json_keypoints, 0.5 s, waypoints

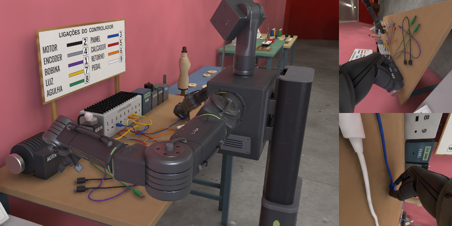R 455 -576 11, -4 -70 -71, 100 -8 2, 3, tips 12 29 105, 13 52 106, 5 37 59, -8 34 53, -17 33 48. L 452 368 171, 57 -5 -82, 9 100 0, 18, tips 13 -18 105, 13 -60 105, 5 -37 62, -8 -34 55, -18 -32 50. Base. Camera -155 1098 652, 36 -87 -33, -92 -39 2
{"right": {"points": [460.3, -491.1, 95.5, 443.7, -574.7, 10.3, 466.3, -576.6, 10.8], "thumb": [11.8, 29.0, 104.6], "index": [12.9, 52.1, 105.5], "middle": [5.3, 36.5, 58.8], "ring": [-8.3, 33.9, 52.7], "little": [-17.4, 32.9, 47.6]}, "left": {"points": [383.6, 373.8, 270.0, 453.5, 386.6, 171.4, 450.1, 349.1, 171.4], "thumb": [12.9, -18.0, 104.8], "index": [12.9, -60.0, 105.3], "middle": [5.4, -36.7, 62.3], "ring": [-8.2, -33.6, 55.1], "little": [-17.7, -32.3, 49.5]}, "base": [0.0, 0.0, 0.000]}

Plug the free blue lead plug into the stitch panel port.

{"right": {"points": [461.1, -490.9, 122.1, 445.9, -574.6, 36.9, 465.8, -576.2, 37.4], "thumb": [13.7, 42.5, 100.1], "index": [14.8, 38.6, 101.1], "middle": [5.3, 36.6, 54.6], "ring": [-8.3, 33.8, 48.8], "little": [-17.6, 33.5, 44.7]}, "left": {"points": [383.7, 373.7, 270.0, 453.6, 386.4, 171.5, 450.3, 348.9, 171.4], "index": [13.2, -59.8, 105.7], "middle": [5.1, -36.1, 62.5], "ring": [-8.3, -33.6, 55.2], "little": [-17.1, -32.5, 49.0]}, "base": [0.0, 0.1, 0.000]}
